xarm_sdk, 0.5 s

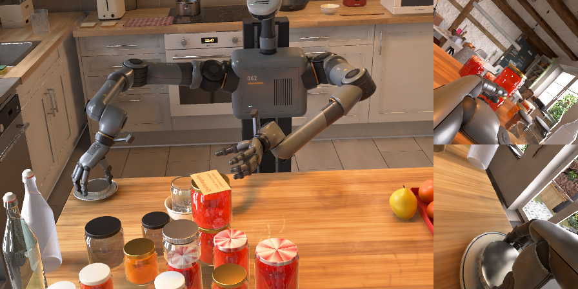R 576 -589 28, -1 0 -100, 67 -75 0, 77, tips 17 2 124, 28 95 125, 6 96 125, -17 92 121. L 670 -171 151, 38 -92 -13, -92 -37 -10, 96, tips 16 13 122, 29 -106 124, 6 -107 125, -18 -107 121. Camera 2185 -159 910, -91 -2 -42, 0 100 -4
right.set_servo_cartesian([576.4, -588.6, 28.4, -179.7, 0.5, 41.8])
right.set_gripper_position(681)
right.move_thumb(17.5, 2.5, 124.3)
right.move_index(28.0, 95.4, 125.0)
right.move_middle(5.6, 96.2, 124.5)
right.move_ring(-16.6, 91.6, 121.2)
left.set_servo_cartesian([670.4, -170.7, 150.6, -141.1, -80.4, -106.7])
left.set_gripper_position(850)
left.move_thumb(16.5, 12.8, 121.9)
left.move_index(29.0, -105.6, 123.6)
left.move_middle(5.6, -106.7, 124.9)
left.move_ring(-18.0, -106.6, 121.0)

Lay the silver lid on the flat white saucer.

right.set_servo_cartesian([575.7, -588.4, 29.1, -179.8, 0.5, 41.8])
right.set_gripper_position(739)
right.move_thumb(17.2, -0.5, 124.3)
right.move_index(28.2, 99.2, 124.8)
right.move_middle(5.6, 99.6, 124.5)
right.move_ring(-16.6, 94.6, 121.2)
left.set_servo_cartesian([670.5, -170.8, 150.5, -141.1, -80.4, -106.6])
left.move_thumb(16.5, 12.9, 122.0)
left.move_index(29.2, -105.7, 123.8)
left.move_middle(5.6, -106.9, 124.9)
left.move_ring(-18.5, -107.1, 121.2)
